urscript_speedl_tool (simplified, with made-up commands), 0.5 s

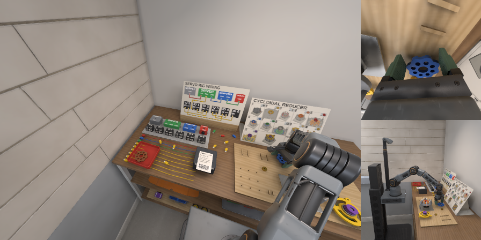R 584 659 387, 0 100 0, -14 0 99, 75. Base. Head 18 42. Camera 697, 0 67 74, 100 0 0

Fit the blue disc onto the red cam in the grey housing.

speedl(in_tool([0.016, -0.048, -0.181, 0.00, 0.00, 0.25]), a=5)
rq_move(60)
set_base([0.000, 0.000, 0.000])
set_head([0.00, 0.00])
